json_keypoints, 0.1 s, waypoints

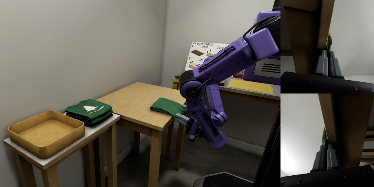R 388 -45 721, 96 23 19, 19 0 -98, 8. L 381 89 721, 96 -19 18, -19 -1 98, 7. Base. Camera 156 920 1149, 46 -82 -34, -87 -50 4
{"right": {"points": [272.9, -72.6, 698.7, 384.9, -45.3, 734.9, 390.2, -45.2, 707.9]}, "left": {"points": [265.1, 112.1, 699.0, 378.3, 89.1, 734.5, 383.5, 89.4, 707.6]}, "base": [0.0, 0.0, 0.000]}

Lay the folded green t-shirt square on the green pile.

{"right": {"points": [272.8, -72.6, 700.9, 385.0, -45.4, 736.2, 390.1, -45.2, 709.7]}, "left": {"points": [265.0, 112.1, 700.8, 378.5, 89.2, 735.2, 383.3, 89.4, 708.9]}, "base": [-0.8, 0.0, 0.000]}
